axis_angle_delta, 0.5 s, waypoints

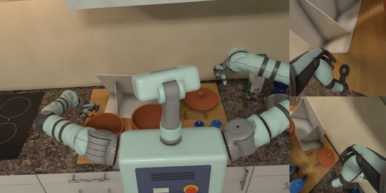R 408 -233 339, 0 0 -100, 97 24 0, 26, tips 13 13 91, 13 66 92, 5 37 62. L 561 400 30, 0 -1 -100, -70 72 0, 29, tips 13 -11 91, 13 -68 91, 5 -37 63. Base. Camera -557 34 1127, 75 5 -66, 0 -100 -7

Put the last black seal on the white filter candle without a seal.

right position: 0.0 0.0 0.0; rotation: 0.62 -0.65 0.44 0.1; gripper: 2.5; thumb: 0.0 0.0 0.0; index: 0.0 0.0 0.0; middle: 0.0 0.0 0.0
left position: 0.0 0.0 -2.1; rotation: 0.46 -0.41 0.79 0.3; gripper: 2.9; thumb: 0.0 0.1 0.1; index: 0.0 0.1 0.0; middle: 0.0 0.0 -0.1
base: 0.0 0.0 0.0
